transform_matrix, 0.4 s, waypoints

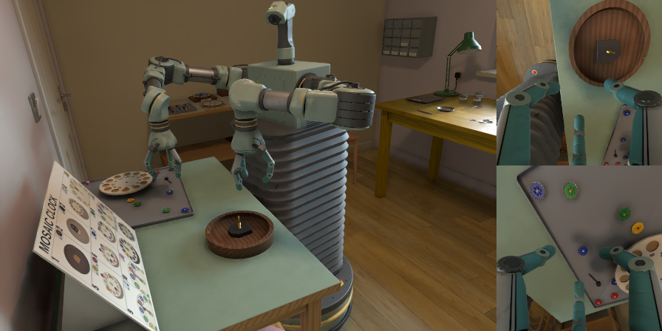R 516 -64 898, 0 0 -100, 32 -95 0, 73, tips 0 -49 147, 36 21 146, -37 21 146. L 390 257 940, -1 1 -100, 95 30 0, 73, tips 0 51 147, 36 -21 146, -36 -21 146. Base. Camera 905 1015 1368, -51 -76 -39, -81 58 -6
right matrix: 0.946 0.324 -0.002 0.516 0.324 -0.946 -0.001 -0.064 -0.002 0.000 -1.000 0.898; gripper: 0.073; thumb: 0.000 -0.049 0.147; index: 0.036 0.021 0.146; middle: -0.037 0.021 0.146
left matrix: -0.298 0.955 -0.005 0.390 0.955 0.298 0.006 0.257 0.008 -0.003 -1.000 0.940; gripper: 0.073; thumb: 0.000 0.051 0.147; index: 0.036 -0.021 0.146; middle: -0.036 -0.021 0.146
base: 0.000 0.000 0.000

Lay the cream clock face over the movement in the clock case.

right matrix: 0.926 -0.378 -0.003 0.563 -0.378 -0.926 -0.001 -0.198 -0.003 0.002 -1.000 0.897; gripper: 0.080; index: 0.041 0.024 0.147; middle: -0.042 0.024 0.147
left matrix: -0.159 0.987 0.000 0.447 0.987 0.159 -0.004 0.131 -0.004 0.000 -1.000 0.926; gripper: 0.080; thumb: 0.000 0.048 0.146; index: 0.041 -0.024 0.147; middle: -0.041 -0.024 0.147
